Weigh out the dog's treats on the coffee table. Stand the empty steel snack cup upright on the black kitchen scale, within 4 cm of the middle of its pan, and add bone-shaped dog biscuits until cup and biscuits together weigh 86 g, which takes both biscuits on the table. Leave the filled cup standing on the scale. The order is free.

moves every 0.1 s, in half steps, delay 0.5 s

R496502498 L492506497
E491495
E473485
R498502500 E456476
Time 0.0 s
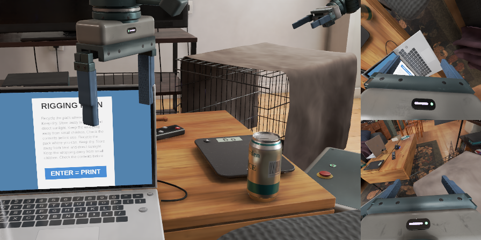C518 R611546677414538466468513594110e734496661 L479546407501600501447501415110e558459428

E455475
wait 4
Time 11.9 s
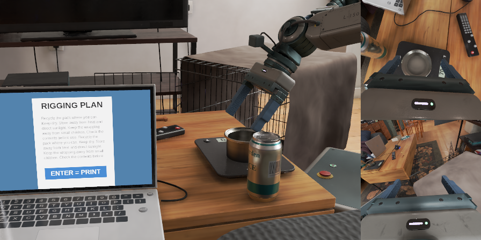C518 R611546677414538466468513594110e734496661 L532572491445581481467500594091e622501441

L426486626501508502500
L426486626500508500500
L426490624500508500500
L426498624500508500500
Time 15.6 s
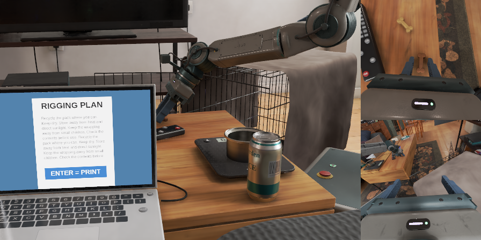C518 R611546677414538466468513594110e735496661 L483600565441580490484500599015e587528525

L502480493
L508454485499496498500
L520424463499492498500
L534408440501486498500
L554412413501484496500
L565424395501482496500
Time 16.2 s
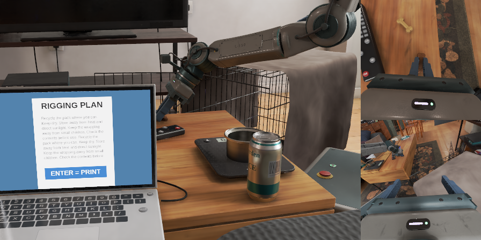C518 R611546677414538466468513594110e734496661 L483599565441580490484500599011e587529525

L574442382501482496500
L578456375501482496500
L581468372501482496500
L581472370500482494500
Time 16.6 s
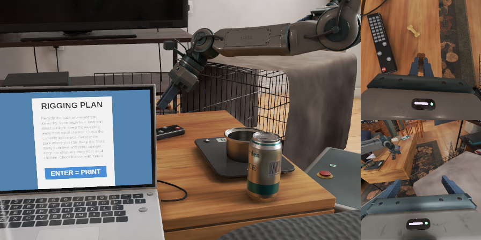C518 R611546677414538466468513594110e734496661 L488586558442581488478500598012e594530517

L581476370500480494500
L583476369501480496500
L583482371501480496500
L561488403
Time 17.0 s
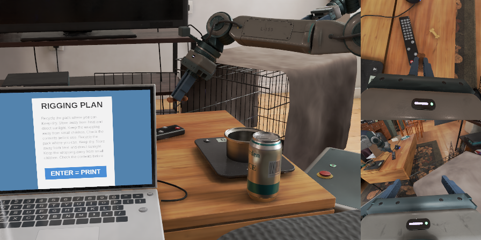C518 R611546677414538466468513594110e734496661 L500577539445582483469499595012e604531499

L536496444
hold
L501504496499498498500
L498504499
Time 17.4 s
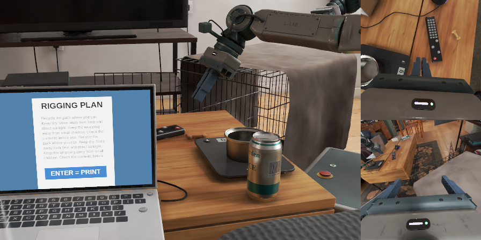C518 R611546677414538466468513594110e734496661 L514573518449583478459500591004e612525477

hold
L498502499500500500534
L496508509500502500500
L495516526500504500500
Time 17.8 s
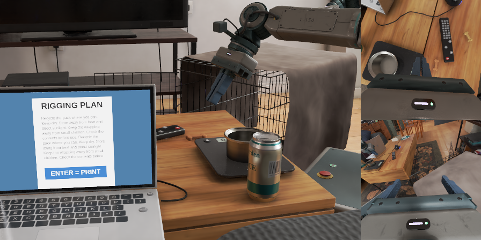C518 R611546677414538466468513594110e734496661 L518572511451584476456500590004e614521469

L492532552500508500500
L490546574501510502500
L487556583499512502500
L486560581499512502500
L486556567499512502500
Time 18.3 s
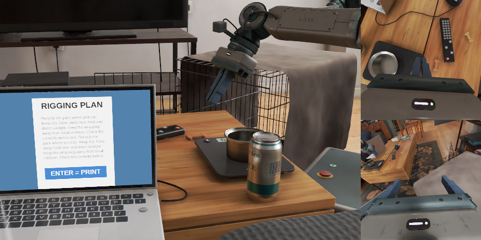C518 R611546677414538466468513594110e734496661 L518572512451584476456500590015e615522470

L489548547
L491536528500506500500
hold
hold
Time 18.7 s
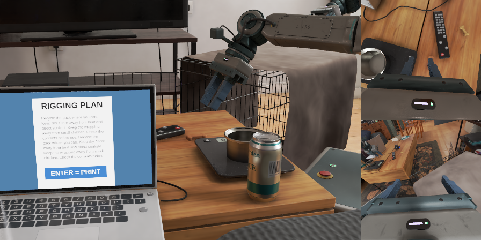C518 R611546677414538466468513594110e734496661 L517579523449583478461500592038e617527485

hold
hold
L489522497
L479542494
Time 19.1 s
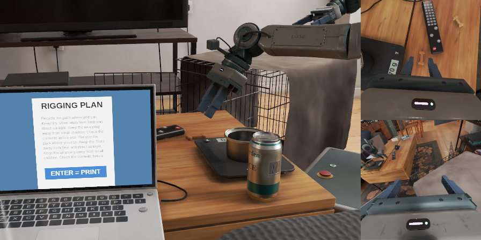C518 R611546677414538466468513594110e734496661 L515586530448583480465500594038e617529492

L470560490
L470568490502500499500
L474562491
L481548493
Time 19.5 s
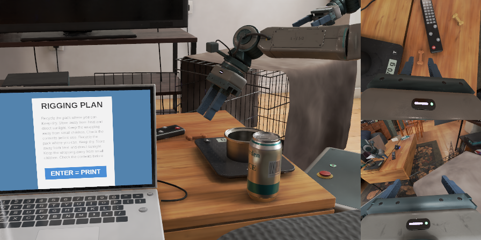C518 R611546677414538466468513594110e734496661 L515587531448583481466500594038e617529492

L488530495
hold
hold
L498504501500500500469
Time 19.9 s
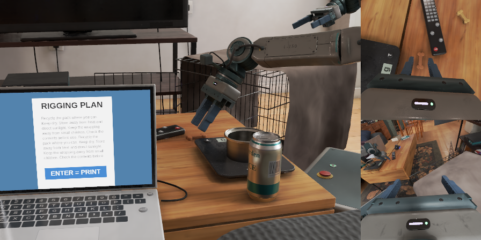C518 R611546677414538466468513594110e734496661 L510596529448583481466500594038e612530493

L498504501
hold
hold
hold
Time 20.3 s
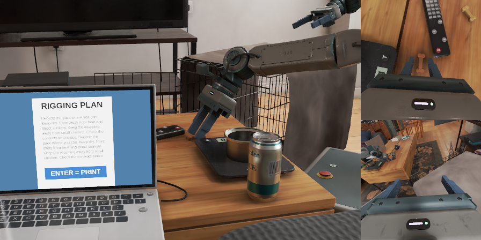C518 R611546677414538466468513594110e734496661 L509600528448583481466500594038e610530493

hold
hold
hold
L501480496
L504456491500498500500
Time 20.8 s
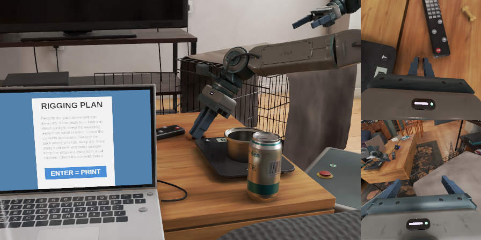C518 R611546677414538466468513594110e734496661 L509600529448583481466500594011e610530494

L514424475500494500500
L525406457501488498500
L539402432501486498500
L549410413501484496500
L558426398501484496500
L564440390501484496500
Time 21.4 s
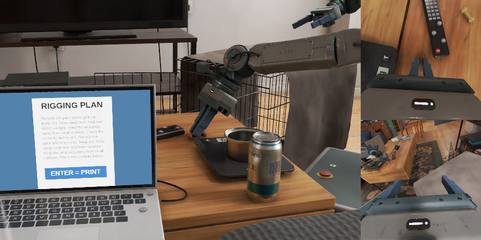C518 R611546677414538466468513594110e734496661 L509597528448583481466500594011e611529492

L570458382501484496500
L571474379501484496500
L566496385501486496500
L558514398501486498500
